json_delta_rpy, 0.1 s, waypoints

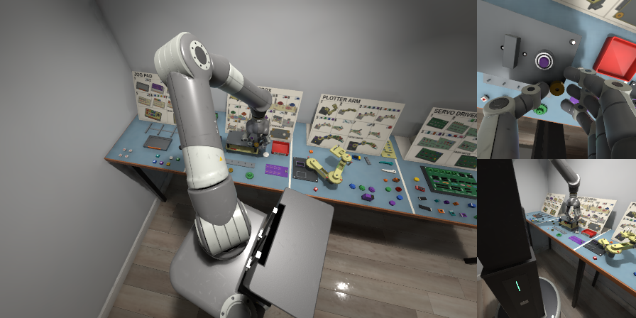R 155 -505 116, -3 -1 -100, -88 -48 4, 28, tips 0 -24 175, 30 20 177, 0 27 178, -30 19 176. Base. Head -64 56. Camera -29 92 874, 25 -50 -83, -90 -44 0

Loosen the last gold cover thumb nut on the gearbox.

{"arm": {"position": {"x": 1.0, "y": 0.1, "z": 0.0}, "rotation": {"roll": 0.0, "pitch": 0.0, "yaw": -0.6}, "grip": 0.19, "thumb": {"thumb_x": 0.0, "thumb_y": -1.1, "thumb_z": 0.3}, "index": {"index_x": 0.0, "index_y": 1.0, "index_z": 0.0}, "middle": {"middle_x": 0.0, "middle_y": -2.0, "middle_z": -0.2}, "ring": {"ring_x": 0.0, "ring_y": 1.0, "ring_z": 0.0}}, "base": {"forward": 0.1, "left": -0.1, "turn_left": 0.0}, "head": {"pan": 0.3, "tilt": 0.0}}
